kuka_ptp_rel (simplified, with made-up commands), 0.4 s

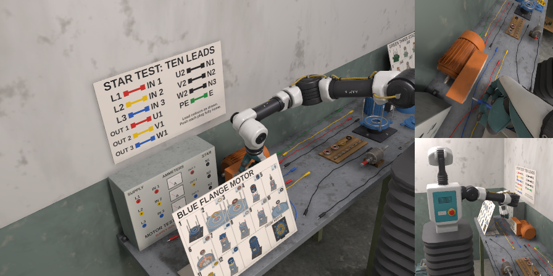R joints -2 76 84 -117 97 5, 324 -574 153, 42 -28 -86, -89 5 -45, 0, tips 18 35 106, 19 54 108, 7 45 63, -10 43 55, -22 42 50. Torso joints 448. Base. Camera 1118 217 1004, -53 -67 -52, -74 67 -9

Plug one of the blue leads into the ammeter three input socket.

PTP_REL {A1 0.27, A2 -0.37, A3 0.14, A4 -1.28, A5 1.69, A6 0.62}
SET_thumb({thumb_x -1.4, thumb_y -10.5, thumb_z 6.6})
SET_index({index_x -1.7, index_y 8.0, index_z 7.0})
SET_middle({middle_x 0.0, middle_y 0.0, middle_z -1.1})
